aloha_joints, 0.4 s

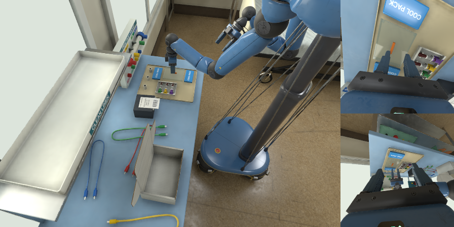R joints -11 -17 140 27 -97 -39, 359 -62 1057, 30 51 -80, -86 51 0, 78. L joints -4 20 81 3 -101 44, 552 171 918, -1 -5 -100, -64 77 -3, 38. Torso joints 786. Base. Camera -78 983 1860, 36 -45 -81, -78 -63 1
[-0.070, 0.342, 1.410, 0.054, -1.758, 0.770, 0.41, -0.184, -0.296, 2.452, 0.468, -1.689, -0.684, 0.83, 0.786, 0.000, 0.000, 0.000]

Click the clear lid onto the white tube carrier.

[-0.134, 0.354, 1.353, -0.005, -1.712, 0.661, 0.41, -0.186, -0.296, 2.452, 0.468, -1.689, -0.683, 0.83, 0.786, 0.000, 0.000, 0.000]
